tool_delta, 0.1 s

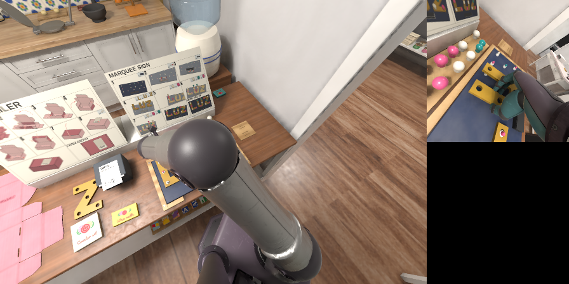R -117 660 320, 0 100 0, 87 0 49, 28, tips 15 25 124, 24 68 126, 7 68 125, -10 43 56, -22 42 51. Base. Camera 717, 0 86 51, 100 0 0

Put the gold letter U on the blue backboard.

R499499502500500500485t502524492i498488496m499489495r500500500l501499501 B500500500
